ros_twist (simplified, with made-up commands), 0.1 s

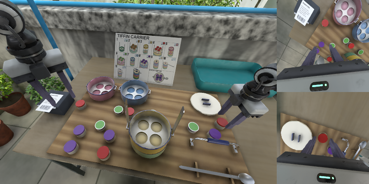R 476 -358 71, 0 0 -100, -99 -10 0, 60. L 397 317 224, 0 0 -100, 67 -74 0, 55. Base. Camera 150 9 548, 69 8 -72, 11 -99 0

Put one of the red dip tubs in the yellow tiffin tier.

right_twist: {linear: {x: -0.001, y: 0.000, z: -0.079}, angular: {x: 0.00, y: 0.00, z: 0.00}}
right_gripper: {position: 0.060}
left_twist: {linear: {x: 0.000, y: 0.000, z: 0.000}, angular: {x: 0.00, y: 0.00, z: 0.00}}
left_gripper: {position: 0.055}
cmd_vel: {linear: {x: 0.000, y: 0.000}, angular: {z: 0.00}}
